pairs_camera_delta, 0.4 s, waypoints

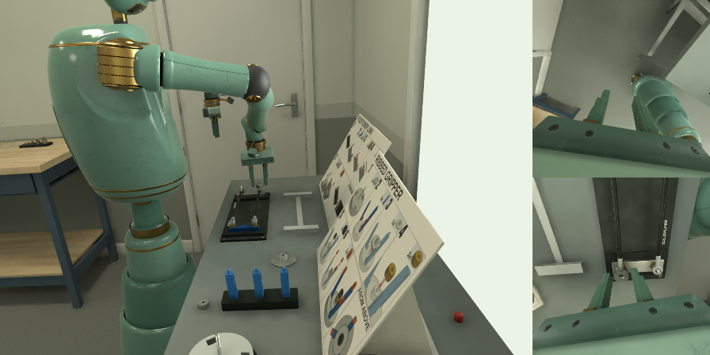R -24 17 1299, 8 94 33, -99 11 -8, 34. L -219 -192 1609, 8 94 33, 26 30 -92, 40. Base. Camera 508, -8 -94 -33

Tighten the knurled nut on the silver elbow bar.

R: position x=-1 y=+0 z=+1 rotation rx=-3.9 ry=-47.8 rz=-16.9 | L: position x=-1 y=+0 z=-1 rotation rx=+0.0 ry=+0.0 rz=-0.1
